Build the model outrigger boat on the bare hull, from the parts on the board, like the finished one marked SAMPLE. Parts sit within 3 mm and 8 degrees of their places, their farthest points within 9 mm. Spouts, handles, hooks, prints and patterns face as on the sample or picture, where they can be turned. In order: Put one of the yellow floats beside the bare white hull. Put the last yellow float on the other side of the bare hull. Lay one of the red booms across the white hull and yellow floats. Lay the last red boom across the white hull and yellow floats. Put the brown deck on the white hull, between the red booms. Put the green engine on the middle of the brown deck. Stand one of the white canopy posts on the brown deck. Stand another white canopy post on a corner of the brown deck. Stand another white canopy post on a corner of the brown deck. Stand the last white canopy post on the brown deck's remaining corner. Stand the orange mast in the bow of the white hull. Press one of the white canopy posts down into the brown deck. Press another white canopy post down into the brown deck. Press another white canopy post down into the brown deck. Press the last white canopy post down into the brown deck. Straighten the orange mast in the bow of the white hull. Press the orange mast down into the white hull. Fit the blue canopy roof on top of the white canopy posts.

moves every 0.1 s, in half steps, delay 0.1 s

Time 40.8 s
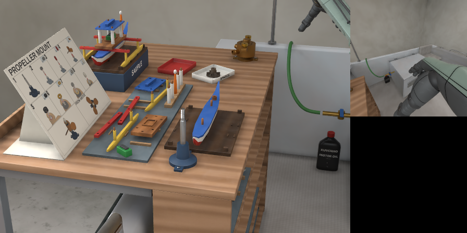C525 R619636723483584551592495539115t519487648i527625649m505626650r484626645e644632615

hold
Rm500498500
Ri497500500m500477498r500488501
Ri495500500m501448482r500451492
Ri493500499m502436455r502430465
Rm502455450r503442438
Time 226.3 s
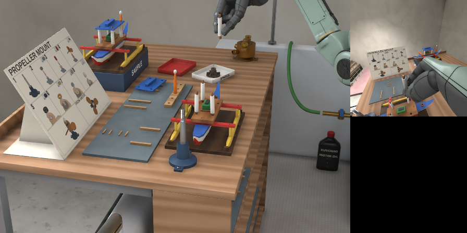C525 R531623667455577454429500570000t519543649i522569650m508554576r487551568e620636619

R500500500
R500502500
R500508500e500506500
R500518500e500518500
R500528500e498530502
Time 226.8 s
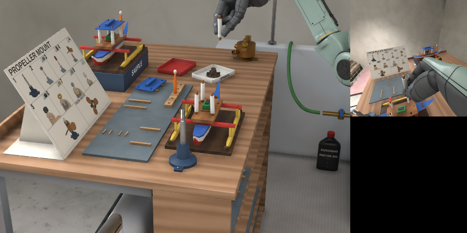C525 R531624667456577454429501570000t519543649i522569650m508554576r487551568e620636619

R500538500e498538502
R500546500e502542498
R500554500e505542493
R500548500e503540495
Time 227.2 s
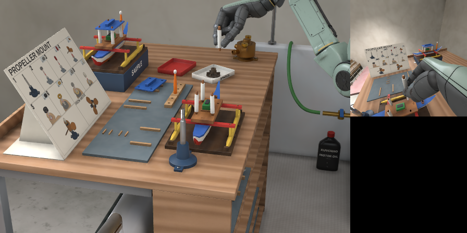C525 R531634667456577454429501570000t519543649i522569650m508554576r487551568e620644619

R500540500e500540500
R500538500e498540502
R500540500e500540500
R500538500e498540502
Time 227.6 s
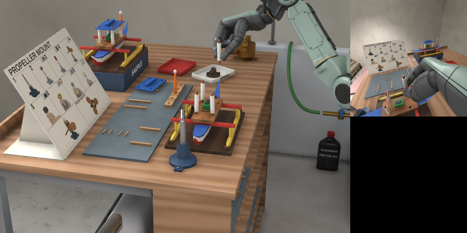C525 R531644667456577454429501570000t519543649i522569650m508554576r487551568e621653618

R500538500e498542502
R500540500e498542502
R500542500e500542500
R500542500e500540500
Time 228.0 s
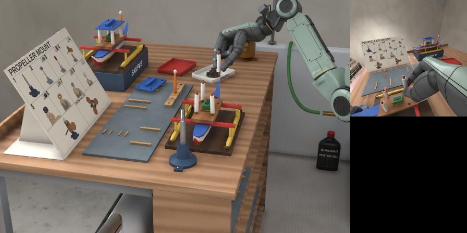C525 R531653667456577454429501570000t519543649i522569650m508554576r487551568e621662619

R500540500e500540500
R500540500e500540500
R500538500e498540502
R500540500e498540500
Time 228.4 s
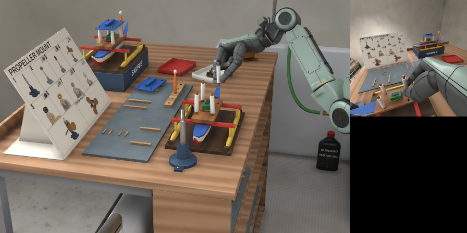C525 R531662667456577454429501570000t519543649i522569650m508554576r487551568e621671619

R500540500e500540500
R500540500e500540500
R500534500e497540505
R500524500e495536507
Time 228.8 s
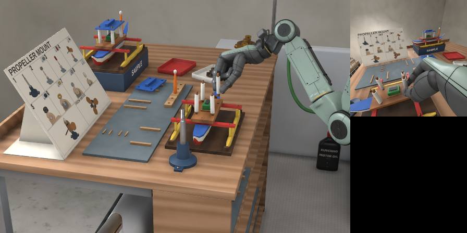C525 R531671667456577454429501570000t519543649i522569650m508554576r487551568e621680619

R500514500e497522505
hold
hold
hold
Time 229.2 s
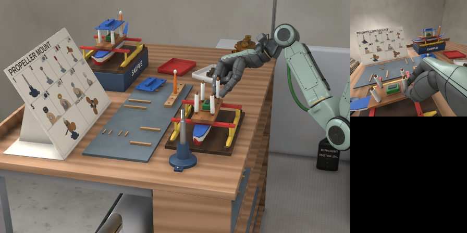C525 R531673667455577454429501570000t519543649i522569650m508554576r487551568e620686620

hold
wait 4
Rt503513496
hold
hold
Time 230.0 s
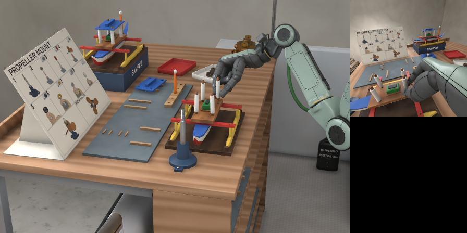C525 R531673667455577454429501570000t520543649i522569650m508554576r487551568e620685620

R502506500501498506500
R502512500502498512500
R502512502
R502506500
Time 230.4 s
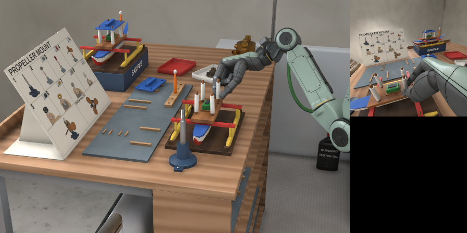C525 R532675667452575454428497569000t520543649i522569650m508554576r487551568e622686617

R500506500
R500506500
R500504500
R500504500500502502500
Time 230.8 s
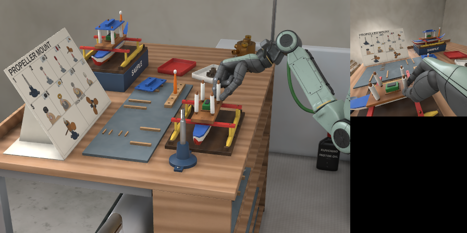C525 R532676667452575454428496569000t520543649i522569650m508554576r487551568e623686616

R500504500
R500502500500500500500
hold
hold
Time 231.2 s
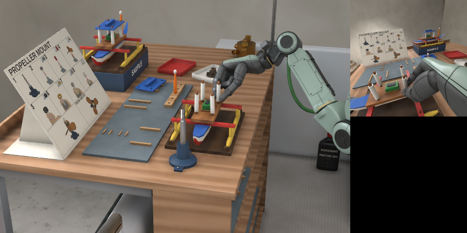C525 R532677667451574454428496570000t520543649i522569650m508554576r487551568e624686615

hold
R500502500
R500504500
R500504500
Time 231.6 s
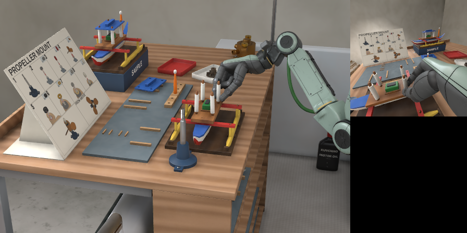C525 R532677667451574454428496570000t520543649i522569650m508554576r487551568e623686615

R500506498
hold
hold
Rt500513496
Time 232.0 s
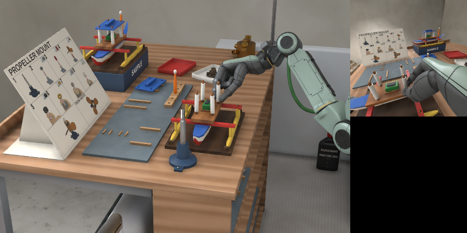C525 R532677667451574454428496570000t521544649i522569650m508554576r487551568e624686615

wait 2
R500496500
R500488500
R498488500
R500492500
R500496500
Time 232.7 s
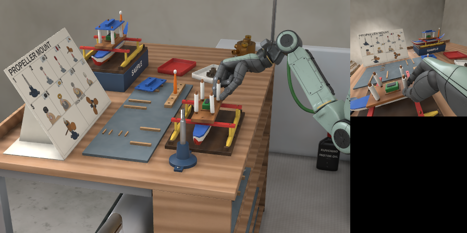C525 R532676667451575454428496570000t520544649i522569650m508554576r487551568e623686616

R500498500
hold
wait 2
R500502500
R500504502
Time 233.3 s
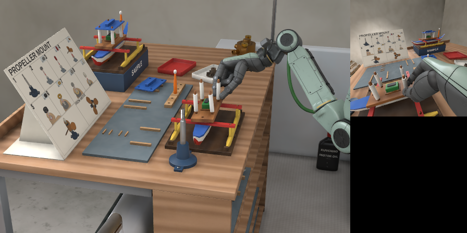C525 R532675667451575454428496570000t520544649i522569650m508554576r487551568e623686616

R500506502
hold
R502504500
R500506500
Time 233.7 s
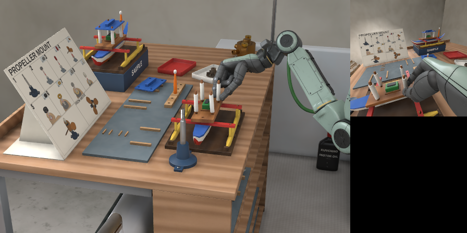C525 R532676667451575454428496570000t520544649i522569650m508554576r487551568e623686616

R500506500
R500504500
R500504500
R500504500
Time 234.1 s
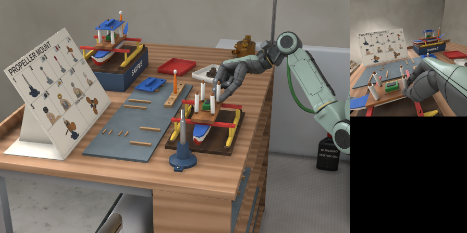C525 R532677667451574454428496570000t520544649i522569650m508554576r487551568e624686615

hold
hold
hold
R500496500
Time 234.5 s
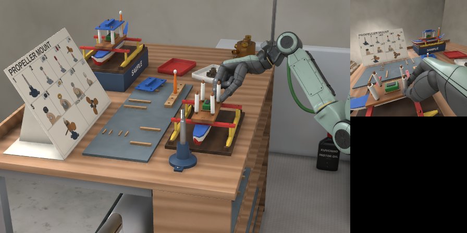C525 R532677667451574454428496570000t520544649i522569650m508554576r487551568e624686615

R500488500
R500486500
R500490500
R500494500
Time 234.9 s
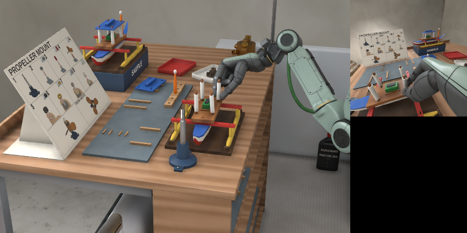C525 R532675667451575454428496570000t520544649i522569650m508554576r487551568e623686616

hold
hold
hold
hold
R500504502504500497500
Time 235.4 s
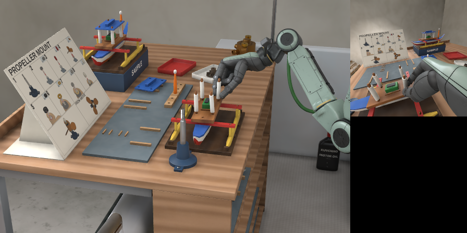C525 R532674667451575454428496570000t520544649i522569650m508554576r487551568e623686617

R502506502505500495500
R502506500503500495500
R500506500
hold
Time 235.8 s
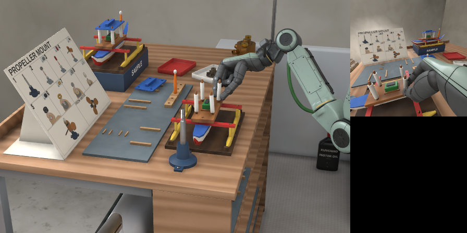C525 R532676667454577456428496570000t520544649i522569650m508554576r487551568e623686616

R500504502
R500506500
R500506500
hold
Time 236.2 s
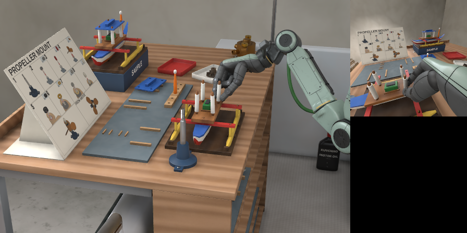C525 R532677667453577456428496570000t520544649i522569650m508554576r487551568e623686616

R500504500
R500504500
hold
hold
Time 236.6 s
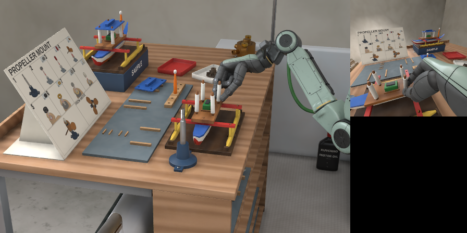C525 R532677667453577456428496570000t520544649i522569650m508554576r487551568e623686616

R500500500
hold
hold
hold
R500500500
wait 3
Rt500509497i501491497
